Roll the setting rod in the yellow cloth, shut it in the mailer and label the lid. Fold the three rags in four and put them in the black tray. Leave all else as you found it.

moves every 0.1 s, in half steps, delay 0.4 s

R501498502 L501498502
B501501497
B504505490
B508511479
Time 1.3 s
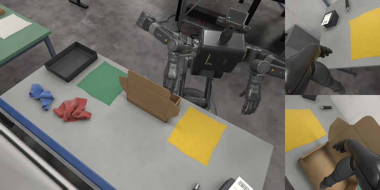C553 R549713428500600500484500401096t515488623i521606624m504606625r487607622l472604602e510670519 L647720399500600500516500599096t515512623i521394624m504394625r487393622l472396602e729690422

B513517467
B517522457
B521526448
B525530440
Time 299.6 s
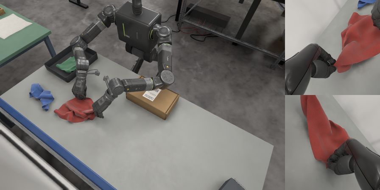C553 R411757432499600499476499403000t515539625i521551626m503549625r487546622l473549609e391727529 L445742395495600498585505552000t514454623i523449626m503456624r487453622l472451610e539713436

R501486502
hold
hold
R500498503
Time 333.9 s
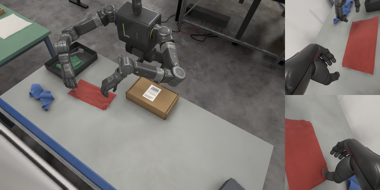C553 R400734444500600499532499405050t515514624i521580625m504579625r488580622l473582609e378712539 L459723420500600499596500527027t515474624i521432625m504432625r487432622l472430609e554704436

R537514495500464500500
R539516496500464500500
R539518496500466500500
R536522496500466500500
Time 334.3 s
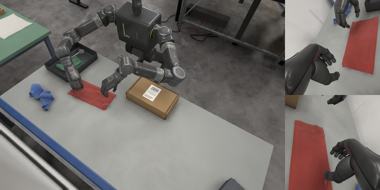C553 R407737443501600499555498416050t515514624i521580625m504579625r488580622l473582609e381714535 L459723420500600499596500527027t515474624i521432625m504432625r487432622l472430609e554704436

R531524497500464500500
R529524497500464500500
R523526496500464500500e524498472
R519532497500468500500
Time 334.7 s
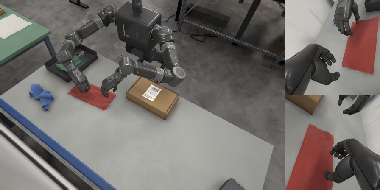C553 R415741442501600499574499433050t515514624i521580625m504579625r488580622l473582609e385716530 L459723420500600499596500527027t515474624i521432625m504432625r487432622l472430609e554704436

R509538498500478500500
R507546499
R503542500
R501534502
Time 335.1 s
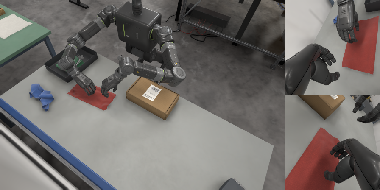C553 R420747441501600499589499455050t515514624i521580625m504579625r488580622l473582609e390716524 L459723420500600500596500527027t515474624i521432625m504432625r487432622l472430609e554704436

R500518503
hold
hold
Rt500503500i500497500m500498500r500497500l500497500
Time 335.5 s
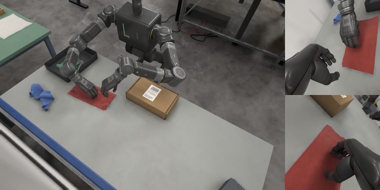C553 R422756440501600500592499461050t515514624i521580625m504579625r488580622l473582609e393719522 L459723420500600500596500527027t515474624i521432625m504432625r487432622l472430609e554705435

Rt500505500i500495500m500496500r500495500l500495500
Rm500496500
Rt500505500i500495500m500496500r500495500l500495500
Rt500504500i500495500m500496500r500495500l500495500
Rt500504500i500495500m500496500r500495500l500495500
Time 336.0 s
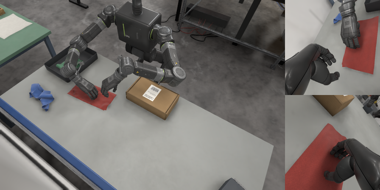C553 R422757440501600500592499461049t515514624i521578625m504578625r488578622l473580609e393720522 L459723420500600500596500527027t515474624i521432625m504432625r487432622l472430609e554704435

Rt500504500i500495500m500496500r500495500l500495500
Rt501505500i500495500m500496500r500495500l500495500
Ri500495500m500496500r500495500l500495500
Rt500505500i500495500m500496500r500495500l500495500
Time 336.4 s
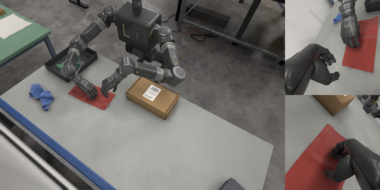C553 R422757440501600500592499461040t515518624i521573625m504573625r488572622l473574609e393720522 L459723420500600500596500527027t515474624i521432625m504432625r487432622l472430609e554705435

Rt500505500i500495500m500496500r500495500l500495500
Rt500506500i500494500m500496501r500495500l500495500
Rt500506500i500494500m500496501r500495500l500495500
Rt500506500i500494500m500495500r500495500l500495500
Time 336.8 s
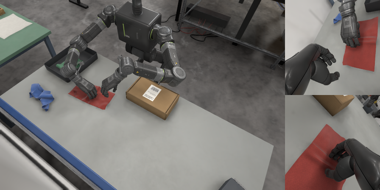C553 R422757440501600500592499461032t515521624i521567625m504568625r488566622l473568609e393720522 L459723420500600500596500527027t515474624i521432625m504432625r487432622l472430609e554705435

Rt500507500i500494500m500494500r500495500l500495500
Rt500507500i500494500m500494500r500495500l500495500
Rt500507500i500494500m500495500r500495500l500495500
Rt500507500i500494500m500494500r500495500l500495500
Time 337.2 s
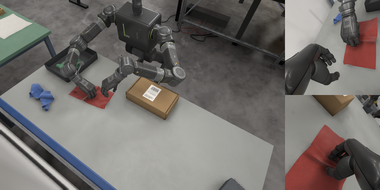C553 R422757440501600500592499461022t515525625i521561626m504564626r488560622l473562609e393720522 L459723420500600500596500527027t515474624i521432625m504432625r487432622l472430609e554705435

Rt501508500i500493499m500494500r500495500l500495500
Rt501504499i500492498m500494499r500495500l500495500
Rm500493499r500495500l500496500
Rm500493499
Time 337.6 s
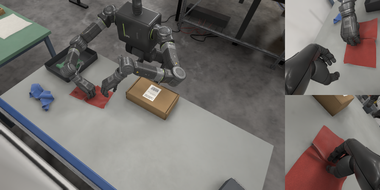C553 R422757440501600499592499461011t514530625i521555626m504557626r488554622l473556609e393720522 L459723420500600500596500527027t515474624i521432625m504432625r487432622l472430609e554705435

Rt501508498i499498499m500499499
Rt502521495i499492497m501497498
Rt503532489i498486494m501494496
Rt505539483i498483492m501491495
